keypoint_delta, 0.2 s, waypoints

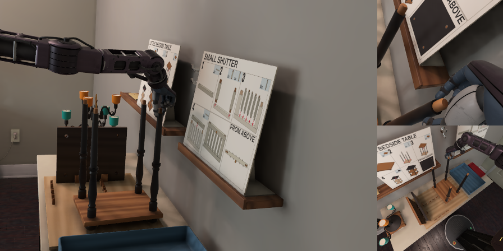R -71 290 1386, 0 100 0, 46 0 89, 16, tips 13 19 104, 13 59 105, 5 37 62, -8 34 55, -18 33 50. Base. Camera 707, 2 23 97, 100 -9 0

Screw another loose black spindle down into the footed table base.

R500501499503500504497500494t500504500i500496500m500500500r500500501l501500499
